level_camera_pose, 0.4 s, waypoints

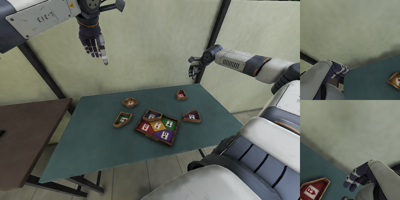R 309 354 662, 6 100 6, -13 -5 99, 16, tips 15 32 124, 24 62 126, 6 62 126, -10 40 66, -21 39 59. L -210 152 452, 0 100 0, 54 0 -84, 96, tips 15 12 123, 21 -106 124, 4 -106 125, -13 -107 122, -28 -104 102. Base. Camera 562, 0 66 75, 100 0 0
R577588415506600506487495599016t500500500i500500500m500500500r500500500l500500500 L448538363500600500554500416096t500500500i500500500m500500500r500500500l500500500 B500500500

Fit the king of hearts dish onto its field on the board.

R602602418497600500543501590016i500501500
